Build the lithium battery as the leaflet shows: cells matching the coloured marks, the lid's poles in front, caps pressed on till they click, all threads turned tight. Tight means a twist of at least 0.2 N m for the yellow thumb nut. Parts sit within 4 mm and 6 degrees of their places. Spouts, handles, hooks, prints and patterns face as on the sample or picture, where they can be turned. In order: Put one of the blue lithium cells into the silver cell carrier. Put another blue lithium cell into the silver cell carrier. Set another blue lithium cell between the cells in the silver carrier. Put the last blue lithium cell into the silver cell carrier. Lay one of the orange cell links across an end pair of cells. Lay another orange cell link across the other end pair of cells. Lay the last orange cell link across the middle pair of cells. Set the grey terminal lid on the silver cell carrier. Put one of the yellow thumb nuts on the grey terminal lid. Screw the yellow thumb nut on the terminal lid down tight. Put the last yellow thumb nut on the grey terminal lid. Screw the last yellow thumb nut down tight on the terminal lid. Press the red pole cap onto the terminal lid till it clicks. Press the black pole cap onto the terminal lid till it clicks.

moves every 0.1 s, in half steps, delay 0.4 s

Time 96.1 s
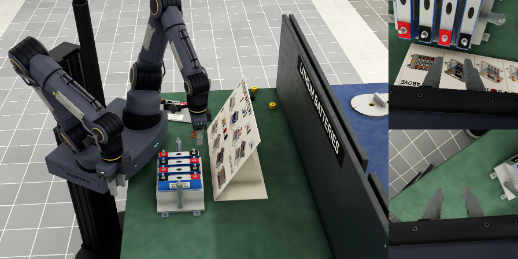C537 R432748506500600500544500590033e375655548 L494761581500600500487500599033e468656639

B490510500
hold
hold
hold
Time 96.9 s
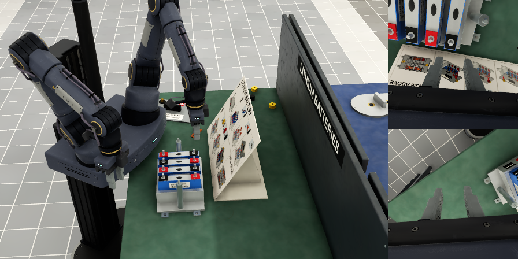C537 R430748513500600500544500590033e373655554 L492761588500600500487500599033e466656645

L505494510500500500509
L512490523499500502500
L525480542499500504500
L536472560500500506500
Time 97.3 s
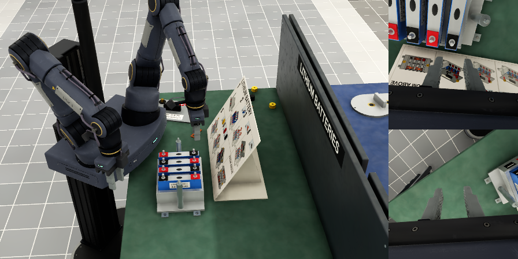C537 R430748513500600500544500590033e373655554 L492761588500600500487500599033e466656645

L547464572500500506500
L553462580499500507500
L555460584499500507500
L553460585499500507500
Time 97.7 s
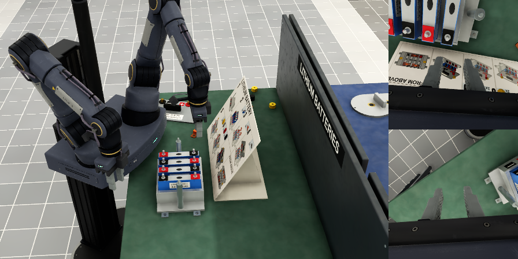C537 R430748513500600500544500590033e373655554 L496758594498600499487500599043e467655653

L553460582499500507500
L553460582499500507500
L555458584499500507500
L555458584499500507500
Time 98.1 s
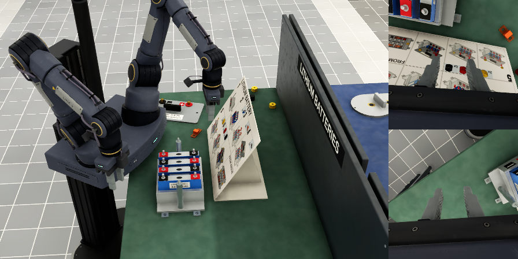C537 R430748513500600500544500590033e373655554 L507750611493600499487500599042e466654666

L553460582500500506500
L555460584502500507500
L553460582501500508500
L555462584499500507500
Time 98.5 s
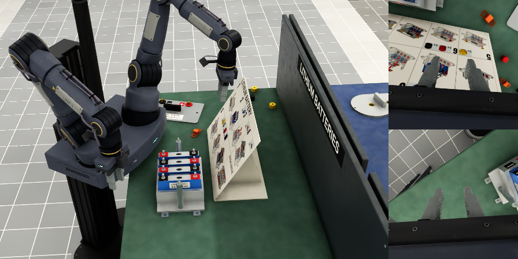C537 R430748513500600500544500590033e373655554 L519741629487599497487501599042e466655672

L555462584499500507500
L555464584500500506500
L553482580500500506500
L548506573500500506500
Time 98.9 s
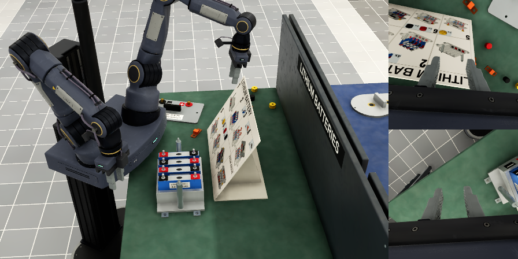C537 R430748513500600500544500590033e373655554 L531733646481598497487500599042e471657672

L536542557500500506500
L523572538
L510592519500500500500
L502602507
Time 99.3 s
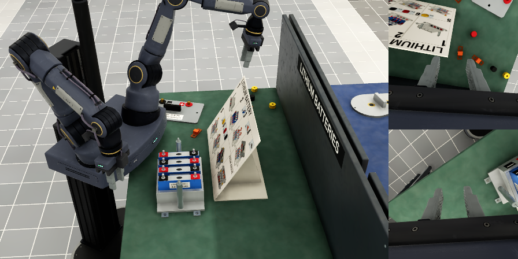C537 R430748513500600500544500590033e373655554 L543727664477597497487500599042e481661670

L499606502
L497606500
L497608500
L498608499
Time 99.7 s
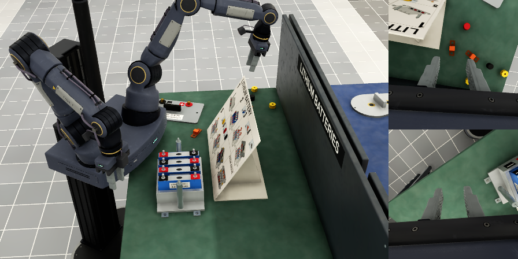C537 R430748513500600500544500590033e373655554 L548744671474597496487500599042e489666669

L497604500e546538484
L497598500
L499584502
L497570500
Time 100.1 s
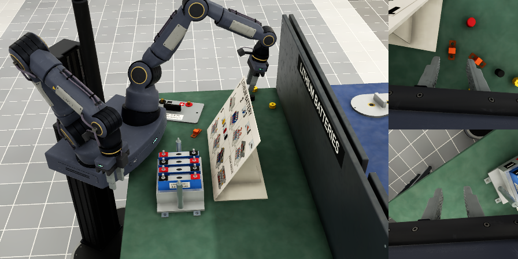C537 R430748513500600500544500590033e373655554 L548767671474597497487500599042e497672667

L499544502
L500524500
L500512500
hold
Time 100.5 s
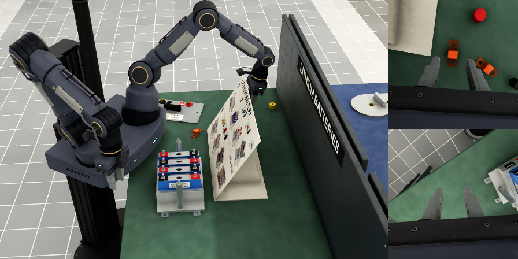C537 R430748513500600500544500590033e373654554 L548788671474597497487500599042e505680665

hold
L497496500
L497498500
L497506500
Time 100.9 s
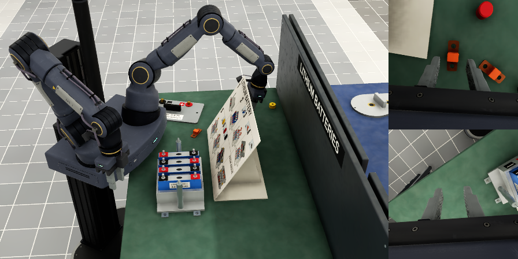C537 R430748513500600500544500590033e373654554 L548793671474597497487500599042e507682665

L497516500500498500500
L496526499
L496534499
L494536500
L494532500
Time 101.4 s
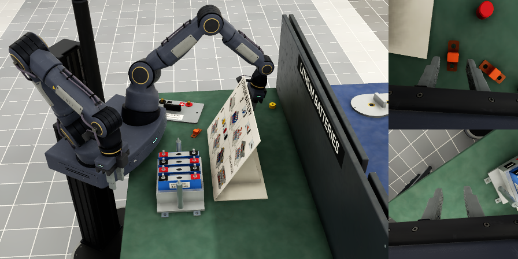C537 R430748513500600500544500590033e373654554 L548794671475597497487500599042e507683665

L494526500
L494516500
L497508500
L497502500
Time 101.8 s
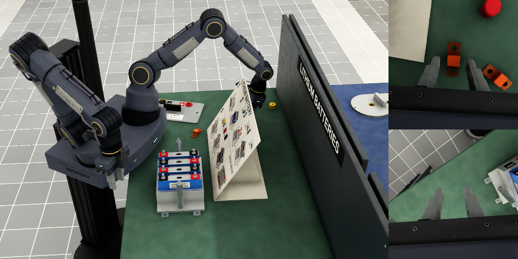C537 R430748513500600500544500590033e373654554 L547801671474597496486500599042e510687665

hold
L499496502500500500460
L499498502500500500460
L497498500500500500460
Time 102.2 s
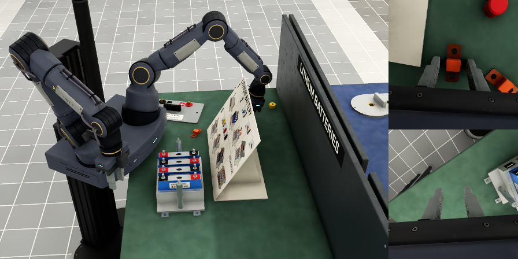C537 R430748513500600500544500590033e373654554 L546805670474597496486500599042e511688665

hold
L497498500500500500466
hold
hold
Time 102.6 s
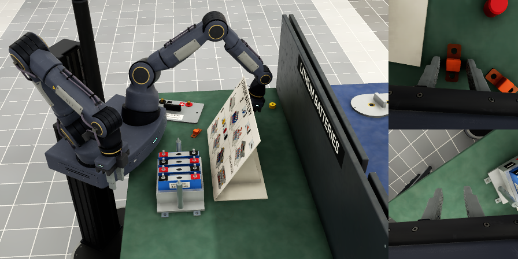C537 R430748513500600500544500590033e373654554 L546805671474597496486500599034e511688665

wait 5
L500498500
L500498497
hold
hold
hold
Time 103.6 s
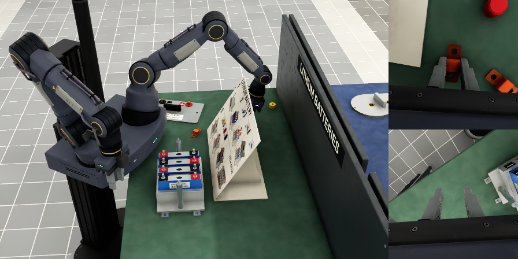C537 R430748513500600500544500590033e373654554 L546805671474597496486500599021e511688665

L497486500
L497472500
L499448502
L499426502
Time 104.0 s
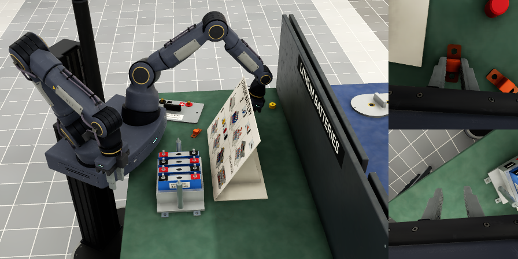C537 R430748513500600500544500590033e373654554 L546805670474597496486500599021e511688664

L497404500
L498394499
L499388502
L497392500
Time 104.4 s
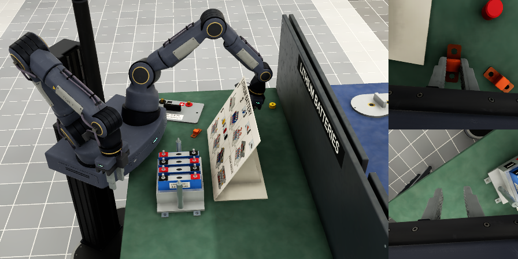C537 R430748513500600500544500590033e373654554 L547797670474597496486500599021e506682665

L497392500
L500388500
L499390502
L497394500
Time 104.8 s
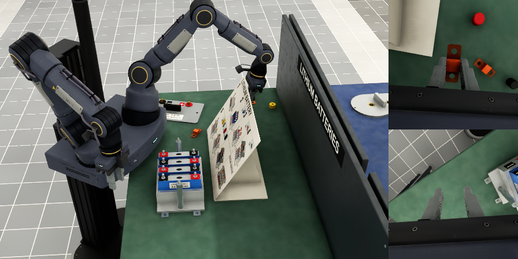C537 R430748513500600500544500590033e373654554 L546774670475597496486500599021e496671667

L497392497
L494394492500502500500
L485404477500510500500
L474418459499518502500
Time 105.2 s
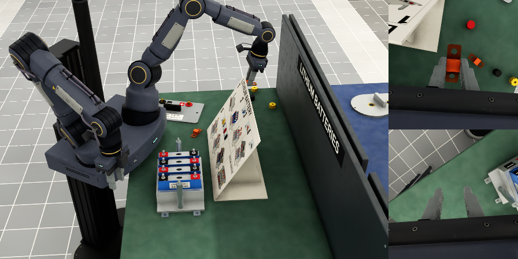C537 R430748513500600500544500590033e373654554 L546751670475597496486500599021e487665669

L464450438499528502500
L456480420500536500500
L449502409502540501500
L448516408500540500500
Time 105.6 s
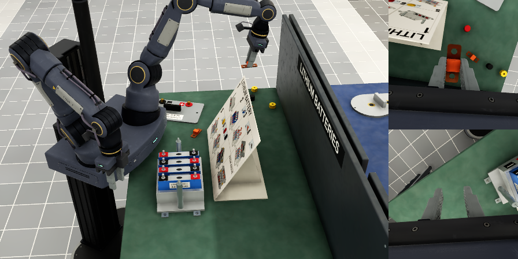C537 R430748513500600500544500590033e373654554 L545729667475597498491500600021e481661670

L449522412500540500500
L449524412500540500500
L451524410499540502500
L452522409497540500500
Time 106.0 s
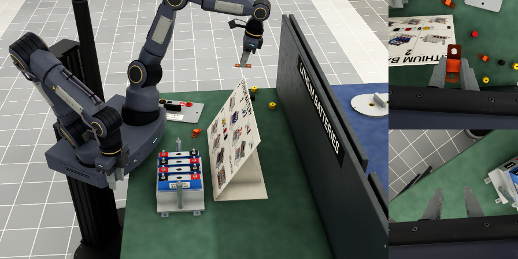C537 R430748513500600500544500590033e373654554 L535726649474597505518500598021e475658668

L452522411498538499500
L451522410500540500500e499502455
L449522409500540500500
L451522410499540502500
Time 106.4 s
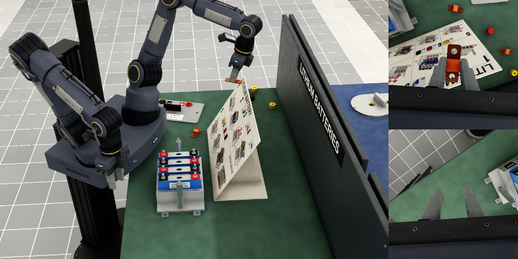C537 R430748513500600500544500590033e373654554 L525731629477596512546500589021e474657663

L454522413499538502500
L453524410498540499500
L452522409498540499500
L449522409499540502500
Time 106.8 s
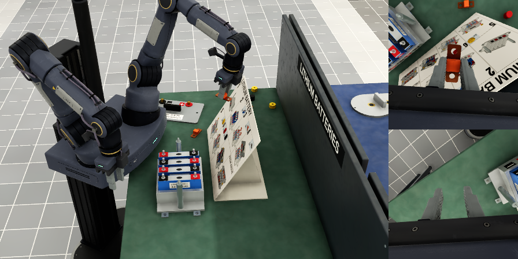C537 R430748513500600500544500590033e373655554 L514736610482596519570500571021e475658653

L451522410499540502500
L452526411500540500500
L455532414498538499500
L457544418498536499500
